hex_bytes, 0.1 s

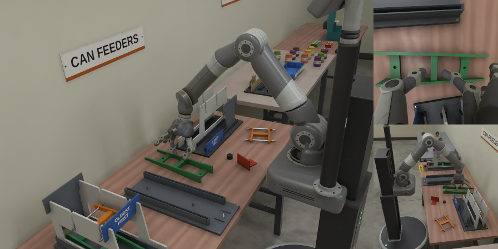R -96 873 1381, -20 97 -10, -76 -9 65, 35, tips 0 -35 175, 30 122 159, 0 24 177, -30 122 159. Base. Camera 1748, -3 46 89, 100 7 0

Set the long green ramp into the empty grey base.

7F47FB83D800800800CDE8008127FF8008008008007ED803800800800800800800
